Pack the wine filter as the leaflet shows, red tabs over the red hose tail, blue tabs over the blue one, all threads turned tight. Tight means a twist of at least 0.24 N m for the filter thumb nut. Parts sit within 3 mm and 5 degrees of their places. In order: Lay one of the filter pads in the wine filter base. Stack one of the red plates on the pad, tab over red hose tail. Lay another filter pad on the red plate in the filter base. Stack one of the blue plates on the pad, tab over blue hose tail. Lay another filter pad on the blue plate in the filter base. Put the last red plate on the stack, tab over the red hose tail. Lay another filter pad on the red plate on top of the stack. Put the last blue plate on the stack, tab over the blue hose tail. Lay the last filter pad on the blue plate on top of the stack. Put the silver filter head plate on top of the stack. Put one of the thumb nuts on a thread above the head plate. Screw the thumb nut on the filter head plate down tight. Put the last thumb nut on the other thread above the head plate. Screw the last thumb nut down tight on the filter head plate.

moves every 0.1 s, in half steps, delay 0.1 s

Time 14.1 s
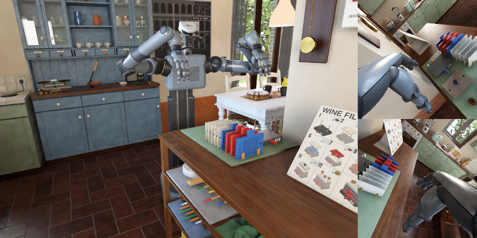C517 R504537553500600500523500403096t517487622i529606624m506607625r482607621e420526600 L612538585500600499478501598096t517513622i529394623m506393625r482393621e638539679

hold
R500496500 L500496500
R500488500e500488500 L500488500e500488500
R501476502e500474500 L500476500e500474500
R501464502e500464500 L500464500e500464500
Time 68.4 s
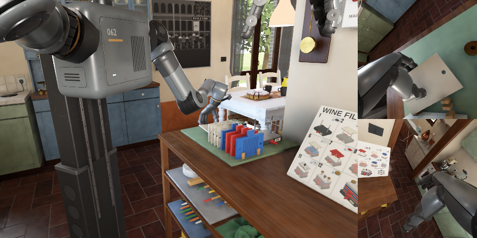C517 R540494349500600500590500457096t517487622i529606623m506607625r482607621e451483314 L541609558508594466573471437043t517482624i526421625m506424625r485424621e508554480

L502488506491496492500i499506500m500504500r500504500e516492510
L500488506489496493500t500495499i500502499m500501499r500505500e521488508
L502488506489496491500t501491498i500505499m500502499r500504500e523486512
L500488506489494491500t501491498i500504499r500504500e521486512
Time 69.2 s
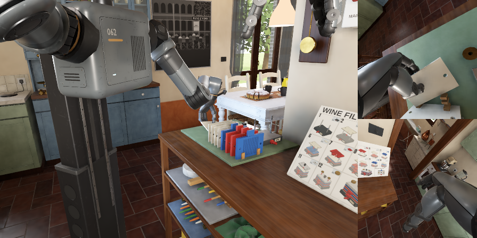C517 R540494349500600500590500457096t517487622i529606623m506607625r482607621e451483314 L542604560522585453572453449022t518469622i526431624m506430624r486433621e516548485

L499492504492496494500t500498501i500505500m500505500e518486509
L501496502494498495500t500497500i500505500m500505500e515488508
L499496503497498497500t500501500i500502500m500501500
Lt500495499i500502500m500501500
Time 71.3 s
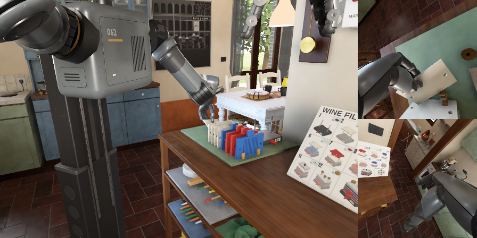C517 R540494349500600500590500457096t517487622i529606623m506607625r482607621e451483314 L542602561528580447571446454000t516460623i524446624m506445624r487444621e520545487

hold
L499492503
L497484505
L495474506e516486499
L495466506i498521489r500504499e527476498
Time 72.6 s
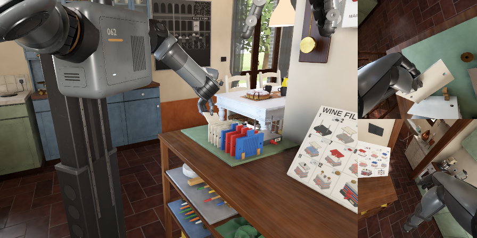C517 R540494349500600500590500457096t517487622i529606623m506607625r482607621e451483314 L541592563528580447570446454000t516460623i524446624m506446624r487446621e526540487

L546452540497512476500e528460542
L578456543494516468500
L600464519489518464500
L612476488482518464500
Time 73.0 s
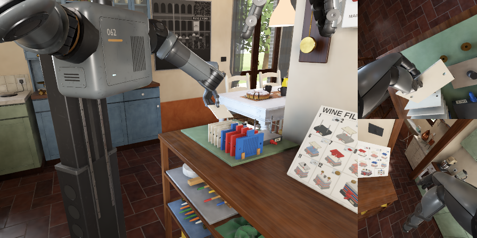C517 R540494349500600500590500457096t517487622i529606623m506607625r482607621e451483314 L554582571538572441553431450000t516460623i524446624m506446624r487446621e531532496

L613486459479518467500
L609492439475516468500
L603498426472514471500
L597502422470512472500
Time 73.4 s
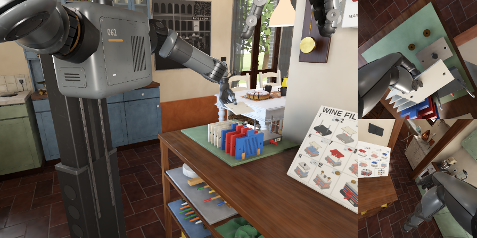C517 R541494349500600500590500457096t517487622i529606623m506607625r482607621e451483314 L578579561544550425528413459000t516460623i524446624m506446624r487446621e535524500

L590510420469510474500
L583516422470508476500
L562522437478506482500e494508508
L539526458486504488500e488516510
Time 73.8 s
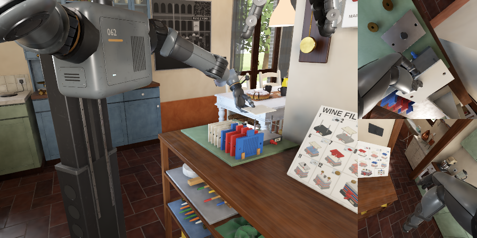C517 R540494349500600500590500457096t517487622i529606623m506607625r482607621e451483314 L597580543544523413508403478000t516460623i524446624m506446624r487446621e537521501

L516520478492500494500
hold
R499498503
R498500501 L498500501500500500500
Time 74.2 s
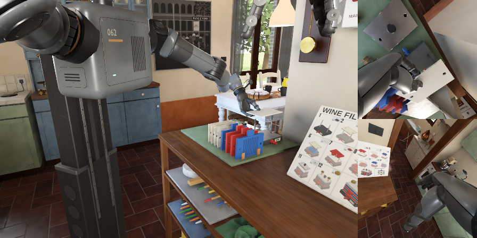C517 R540494349500600500590500457096t517487622i529606623m506607625r482607621e451483314 L600583539545517412505402483000t516460623i524446624m506446624r487446621e536523502

hold
L500504500
L501514496
L500522494498502501500
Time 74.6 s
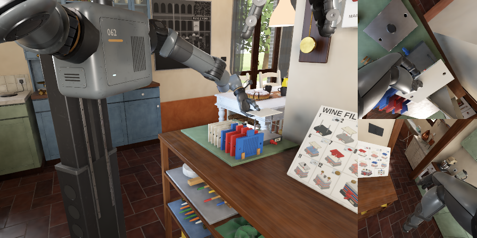C517 R540494349500600500590500457096t517487622i529606623m506607625r482607621e451483314 L600583539545517412504402483000t516460623i524446624m506446624r487446621e535523502

L501524496
L500520500
L498518501
L498514501t506467483i498522489
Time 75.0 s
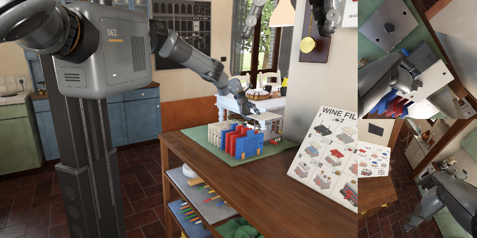C517 R540494349500600500590500457096t517487622i529606623m506607625r482607621e451483314 L600588539544516412505401484000t516460623i524446624m506446624r487446621e534525505

L499508498
hold
L500500500
hold
hold
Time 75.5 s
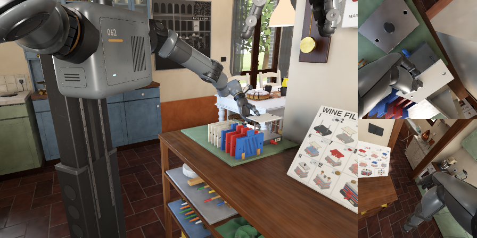C517 R540494349500600500590500457096t517487622i529606623m506607625r482607621e451483314 L600590538544517412505401484000t517460623i524446624m506446624r487446621e533526505

L500516500505500503500
L500534500511500507500
L499544498518500509500
L501544497523500512500
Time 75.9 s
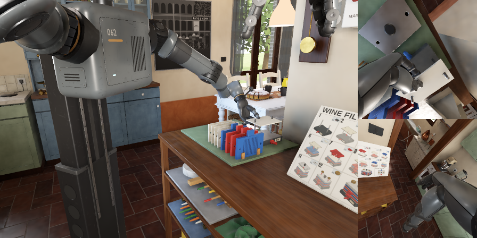C517 R540494349500600500590500457096t517487622i529606623m506607625r482607621e451483314 L600595539543523413508403478000t517460623i524446624m506446624r487446621e532527506

L501542496524500511500
L501538496522500510500
L501530497515500508500
L501522497510500505500
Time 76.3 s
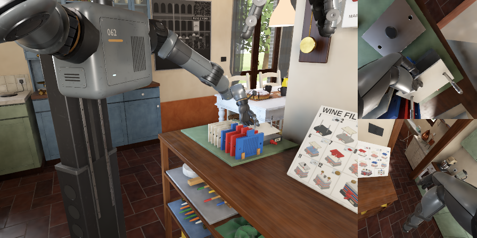C517 R540494349500600500590500457096t517487622i529606623m506607625r482607621e451483314 L600604538540540418515408463000t517460623i524446624m506446624r487446621e533529501

hold
hold
hold
hold
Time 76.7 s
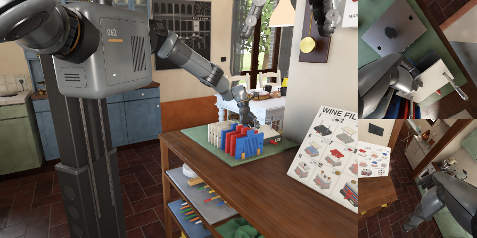C517 R540494349500600500590500457096t517487622i529606623m506607625r482607621e451483314 L600607538540543419516410460000t517460623i524446624m506446624r487446621e532529500

hold
hold
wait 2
L499498498t502483493i499512495m500505498r500501500
L500494500t500501500i500501500m500501500r500501500
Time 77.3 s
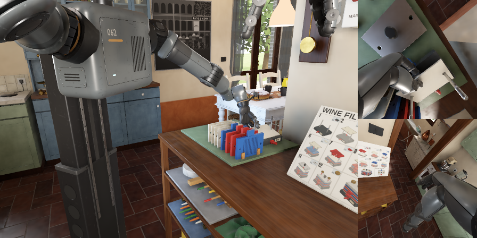C517 R540494349500600500590500457096t517487622i529606623m506607625r482607621e451483314 L600606538540543419516410460000t517460623i524446624m506446624r487446621e532529500

L499494503i500499500m500499500r500499500
L494494508
L492498515i500499500m500499500r500498500
L488498523t500500499i500499500m500498500r500498500
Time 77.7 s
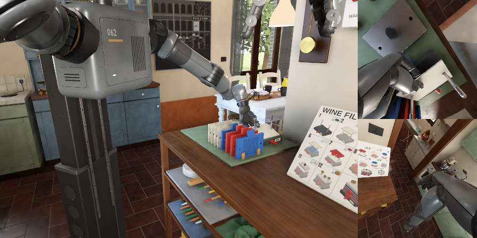C517 R540494349500600500590500457096t517487622i529606623m506607625r482607621e451483314 L600605538539543419516410460002t517463624i524445625m506445624r487445621e533529500

R501498502 L486496528t500505500i501494500m500493500r499494500
L486492528t500506500i501493499m500493500
Li501495499m500496500r500495500
L497498505t500502500i500498500
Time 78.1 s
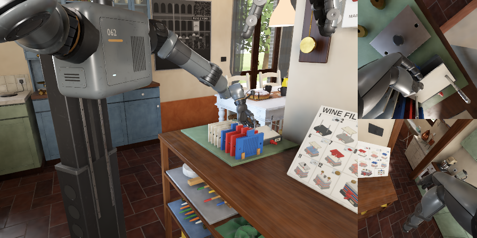C517 R541494349500600500590500457096t517487622i529606623m506607625r482607621e451483314 L597604544540543419516410460010t517466623i525440625m506439624r486441621e531529504

hold
R499502498 L501500497
R497500499
hold
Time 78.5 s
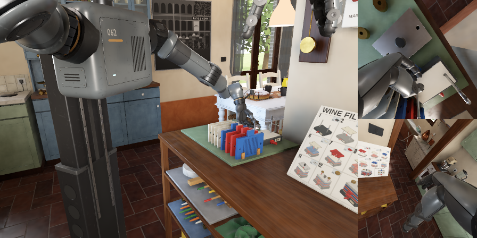C517 R541494349500600500590500457096t517487622i529606623m506607625r482607621e451483314 L597604544540543419516410460014t517468623i525438625m506439624r486438621e531529504

L492496507504500505500m500499500r500499500
L476492518509500514500
L461496531520502525500
L448506543533502538500
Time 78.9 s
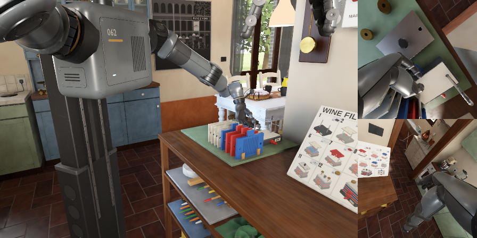C517 R540494349500600500590500457096t517487622i529606623m506607625r482607621e451483314 L595604546538547420521412457014t517468623i525438625m506438624r486438621e532529503

L446512548542500541500
L448512554550500539500
L455506558557502535500
L464500559559502530500
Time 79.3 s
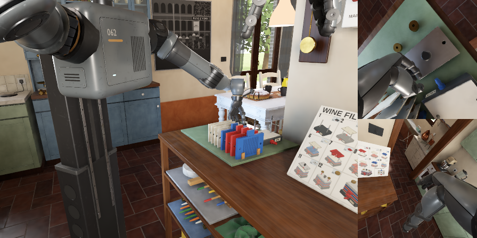C517 R540494349500600500590500457096t517487622i529606623m506607625r482607621e451483314 L583607557520577439542437434014t517468623i525438625m506438624r486437621e532531498

L472490557562504525500
L482482556562508518500
L493474552563512514500
L502466547563514508500
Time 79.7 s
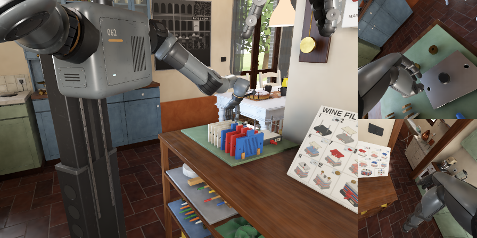C517 R540494349500600500590500457096t517487622i529606623m506607625r482607621e451483314 L576605571502598479547480414014t517468623i525438625m506438624r486437621e529536490

L512458538564520503500
L520452530563524499500
L529448518560528496500
L536444508556532493500
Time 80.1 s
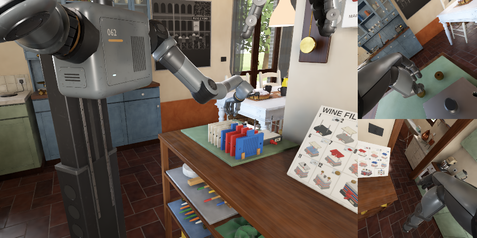C517 R540494349500600500590500457096t517487622i529606623m506607625r482607621e451483314 L579596582500597525534524409014t517468623i525438625m506438624r486437621e522544482

L542442495554536492500
L547442483551540490500
L549444468548544492500
L549444455545546490500
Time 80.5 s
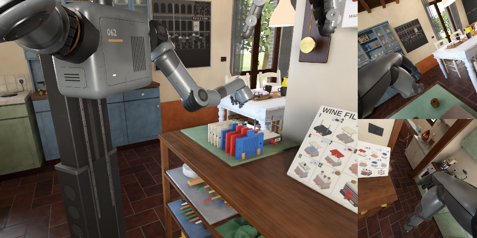C517 R540494349500600500590500457096t517487622i529606623m506607625r482607621e451483314 L588583583517579559514558419014t517468623i525438625m506438624r486437621e512551477

L549446441541550491500
L545450429540552494500
L540454420538554494500e418530525
L537460411535556498500e408530554
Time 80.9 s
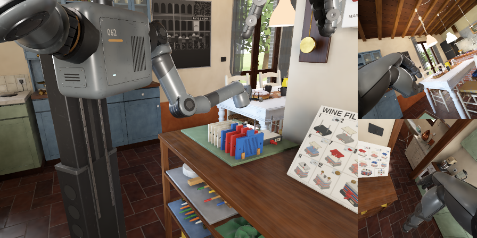C517 R540494349500600500590500457096t517487622i529606623m506607625r482607621e451483314 L600570570545556569492580440014t517468623i525438625m506438624r486437621e499558475

L528468401532556503500e408522562
L520474395533558504500e410514574
L510480390531558507500e416506574
L500488387531558511500
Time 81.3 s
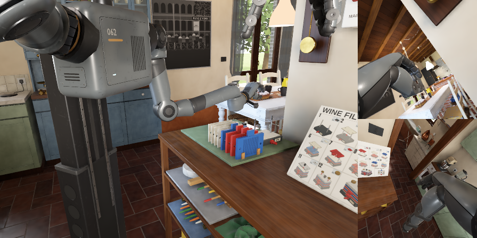C517 R540494349500600500590500457096t517487622i529606623m506607625r482607621e451483314 L607561549571540557472591470014t517468623i525438625m506438624r486437621e480562487

L492494385531558513500
L482500388533556517500e448498508
L471506394533554519500
L463512401534552523500e457496488
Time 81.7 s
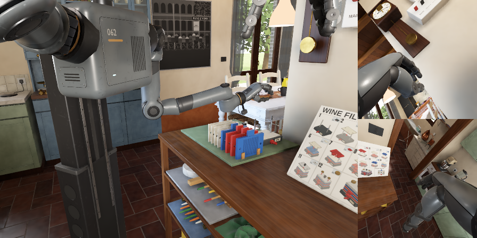C517 R540494349500600500590500457096t517487622i529606623m506607625r482607621e451483314 L606560524586538533458590506014t517468623i525438625m506438624r486437621e466562494

L452522412538548528500e449490526
L443528425541544529500e444482561
L436534442541540531500e444472582
L430536457544536533500e449462591
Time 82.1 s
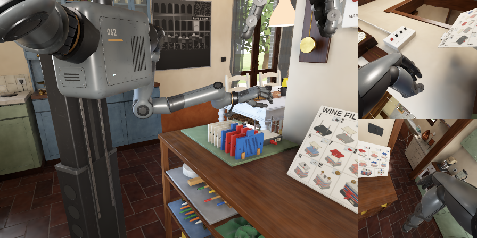C517 R540494348500600500590500457096t517487622i529606623m506607625r482607621e451483314 L596564503587548514451574546014t517468623i525438625m506438624r486437621e456560497

L427538473546532534500e454454594
L423540488548530533500e460456575
L425540507550524533500e464460553
L427540523552520532500e468464539
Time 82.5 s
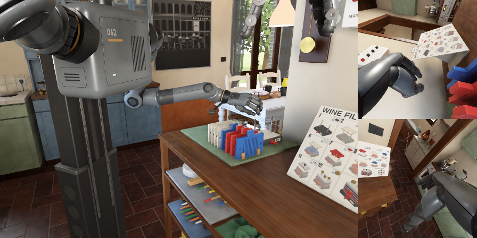C517 R540494349500600500590500457096t517487622i529606623m506607625r482607621e451483314 L580573496576564513452541578014t517468623i525438625m506438624r486437621e445552514

L438540530546514528500e475472529
L457540530533508519500
L477530520520504511500
L492514509
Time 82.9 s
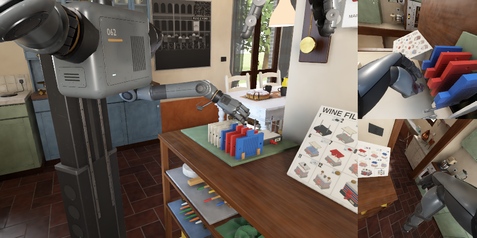C517 R540494349500600500590500457096t517487622i529606623m506607625r482607621e451483314 L567582502565571528457504590014t517468623i525438625m506438624r486437621e440546520

hold
hold
hold
L501502502
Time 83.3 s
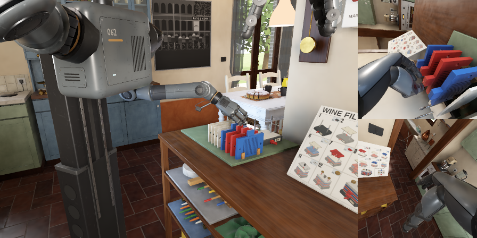C517 R540494349500600500590500457096t517487622i529606623m506607625r482607621e451483314 L566584503564571530457500590014t517468623i525438625m506438624r486437621e439545521

L503506501
L504508501
L504510501
L502510499
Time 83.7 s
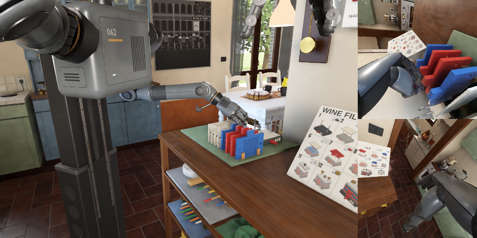C517 R540494349500600500590500457096t517487622i529606623m506607625r482607621e451483314 L566585503564571530457500590014t517468623i525438625m506438624r486437621e440546521

L500510500
L498510501
L500510500
L500510500
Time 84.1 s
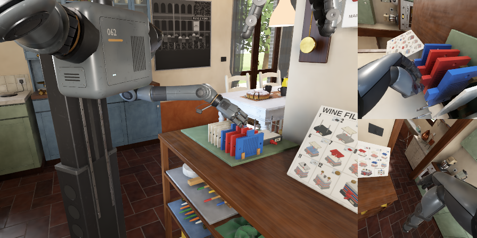C517 R540494349500600500590500457096t517487622i529606623m506607625r482607621e451483314 L567587503564571530457500590014t517468623i525438625m506438624r486437621e440546521

L500510500
L497510503
L495508506
L496506508
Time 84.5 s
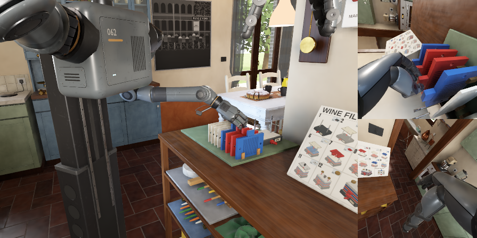C517 R540494349500600500590500457096t517487622i529606623m506607625r482607621e451483314 L567589504564571530457500590014t517468623i525438625m506438624r486437621e440546520

L498506507
L499508504
L499512503
L498512501
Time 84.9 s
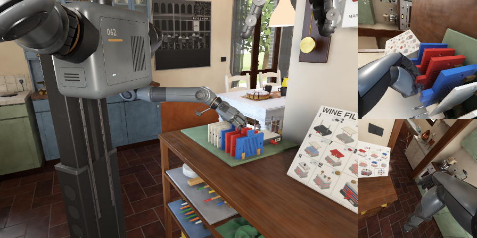C517 R540494349500600500590500457096t517487622i529606623m506607625r482607621e451483314 L566590505564570530457500590013t516467623i525438625m506438624r486437621e440545521

R501500502 Lt501503501m500500501
R501500504 L499504504
Lt501504501
Lt501504501
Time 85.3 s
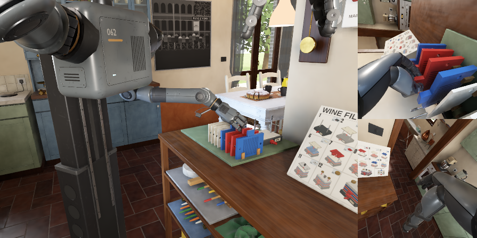C517 R540494349500600500590500457096t517487622i529606623m506607625r482607621e451483314 L566591504564571530457500590012t517466623i525438625m506438625r486437621e440545521

Lt501505501
hold
Lt500506501
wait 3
Lt499498501i500505500m500506500r500504500
Lt499497501
Lt500496500i500505500r500504500
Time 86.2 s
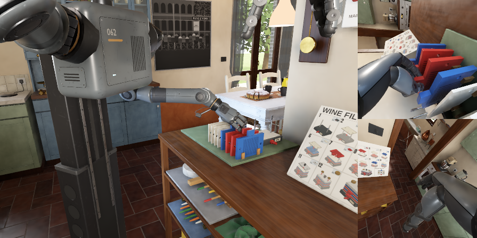C517 R541494349500600500590500457096t517487622i529606623m506607625r482607621e451483314 L566592504564571530457500590010t517467624i525440625m506440625r486439621e440546521

L501500502t501493498i500503499m500501499r501506500
R500500500 Lt503480492i499510496m500506497
Lt504468484i499518491m500510494
Lt505465482i498520491m500512494
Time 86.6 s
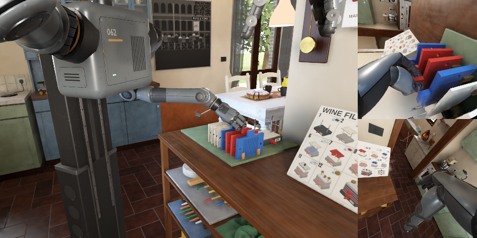C517 R541494349500600500590500457096t517487622i529606623m506607625r482607621e451483314 L566592505564571530457500590007t517464624i525441625m506441625r487445621e440545521

L500500500i498522490m500513493r500502500
L500500500
hold
L500492500
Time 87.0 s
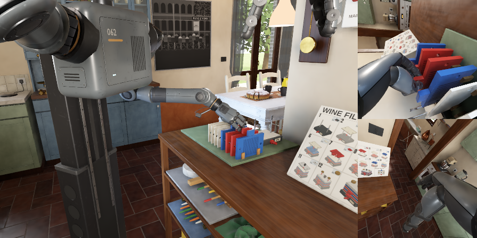C517 R540494349500600500590500457096t517487622i529606623m506607625r482607621e451483314 L566592505564571530457500590005t516463623i525441625m506441625r487447621e440545521

L503476495
L506452492503500501500e505506496
L508428491507500502500e513506500
L526416488518502505500e544514507
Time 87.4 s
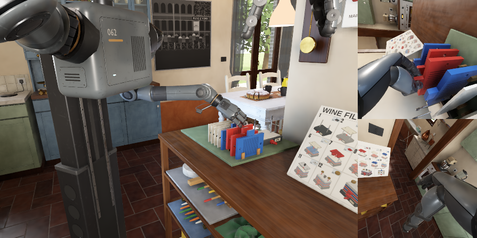C517 R541494349500600500590500457096t517487622i529606623m506607625r482607621e451483314 L567585504564571531457499591005t516463623i525441625m506440625r487447621e440546521

L557418482541504510500
L584430480557504516500
L596450485562502518500
L598468491564502518500
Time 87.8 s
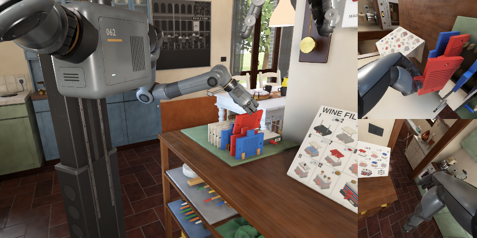C517 R540494349500600500590500457096t517487622i529606623m506607625r482607621e451483314 L580568501559563551461467586005t516462623i525441625m506440625r487447621e460550524

L593482496564500518500
L585496505562498518500e640476480
L576510514561494521500
L568526525560492525500
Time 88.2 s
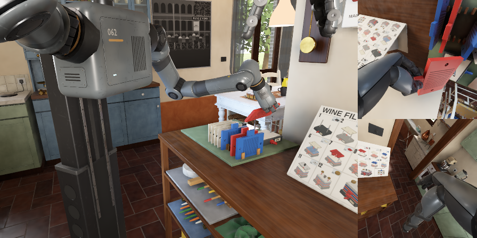C517 R541494349500600500590500457096t517487622i529606623m506607625r482607621e451483314 L599566502550540576468426560005t516462623i525440625m506440625r487447621e495547524

L561544535557490528500
L545560545554488531500
L526570551551488535500
L507566544544490533500
